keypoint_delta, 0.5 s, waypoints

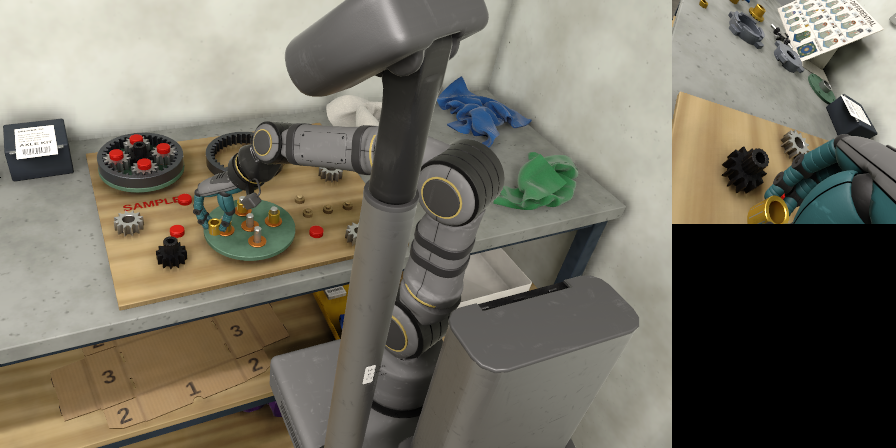R -143 704 838, 0 100 -1, -95 0 32, 14, tips 13 25 105, 20 53 105, 5 51 106. Base. Camera 814, 6 63 77, 100 -10 0

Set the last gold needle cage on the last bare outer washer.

R568507544488500507515500498t502516495i499493498m500493497 B500500500
